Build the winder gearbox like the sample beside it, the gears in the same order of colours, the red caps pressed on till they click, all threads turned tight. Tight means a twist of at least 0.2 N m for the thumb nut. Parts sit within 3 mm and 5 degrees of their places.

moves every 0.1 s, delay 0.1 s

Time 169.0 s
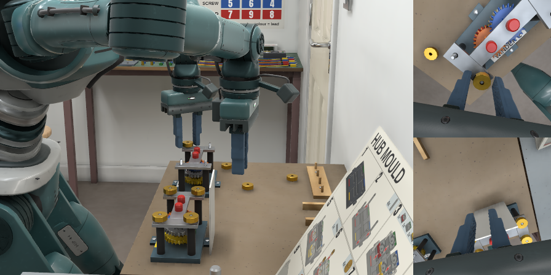C517 R517585493500600500476500403021e486515427 L492601583500600500422499437033e487523655

L500500500500442500500
L500500500500442500500
L500500500499442500500
L500500500499442500500e497508501
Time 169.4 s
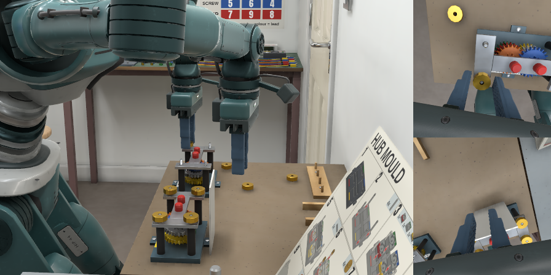C517 R517585493500600500476500403021e486515427 L492601583500600500500500400033e485527656

L500500501500442500500
L500500500500441500500
L500500500500441500500e498507502
L500500500500442500500
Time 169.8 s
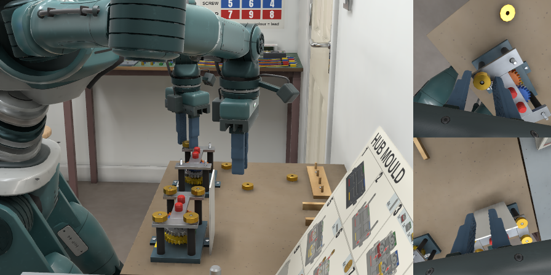C517 R517585493500600500476500403021e486515427 L492601583500600500578500437033e484530656

L500500500500442500500
L500501500499441500500
L500500500499441500500e496508502
L500500500500442500500
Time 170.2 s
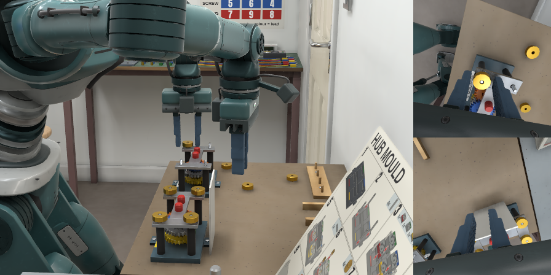C517 R517585493500600500476500403021e486515427 L492601583500600499599500511033e483533657

L500500500500442500500
L500500500500441500500e497507502
L500500500500442500500
L500500500500442500500
